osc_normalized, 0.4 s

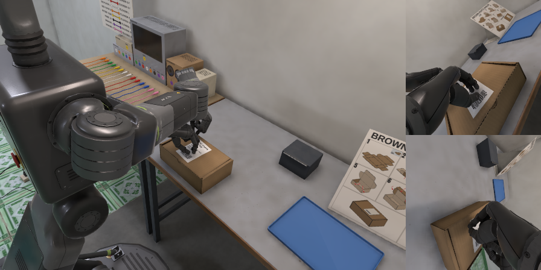R 469 33 899, -46 -6 -89, 46 -87 -18, 0, tips 12 38 123, 19 48 125, 6 44 68, -10 41 61, -22 40 55. L 394 -19 893, 29 -19 -94, -79 50 -35, 5, tips 15 -38 124, 24 -58 125, 6 -58 125, -10 -41 66, -21 -39 60. Base. Camera -112 -578 1555, 56 55 -61, 73 -68 6

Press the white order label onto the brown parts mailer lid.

[0.114, -0.034, 0.097, 0.088, -0.103, 0.090, 0.99, 0.000, 0.000, 0.000, 0.000, 0.000, 0.000, 0.000, 0.000, 0.000, 0.000, 0.000, 0.000, 0.000, 0.000, 0.000, 0.000, -0.002, 0.000, 0.000, 0.000, 0.000, 0.67, 0.000, 0.010, 0.000, 0.000, 0.000, 0.000, 0.000, 0.000, 0.000, 0.000, 0.000, 0.000, 0.000, 0.000, 0.000, 0.000, 0.000, 0.000]
